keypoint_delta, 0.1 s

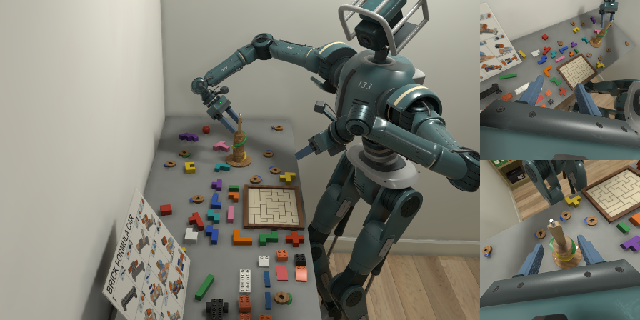R 15 978 1957, 70 67 -23, -31 0 -95, 66. L 212 741 1339, -49 71 51, 72 0 70, 62. Base. Camera 1135, 2 50 87, 100 -3 0

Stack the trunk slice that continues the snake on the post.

R494471515495499460481500490 L500500500 B500500500
